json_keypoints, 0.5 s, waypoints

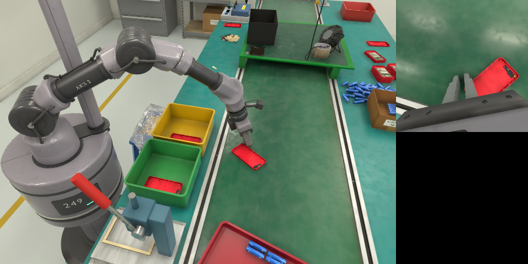R 247 633 18, 11 32 -94, 95 -32 0, 14. Camera 773 115 736, -64 36 -68, 50 87 -1
{"arm": {"points": [234.5, 594.9, 130.6, 231.1, 638.9, 17.7, 263.6, 628.0, 17.7]}}

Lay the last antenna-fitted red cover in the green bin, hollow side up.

{"arm": {"points": [246.7, 600.2, 168.2, 231.6, 646.1, 52.3, 294.2, 606.3, 52.1]}}
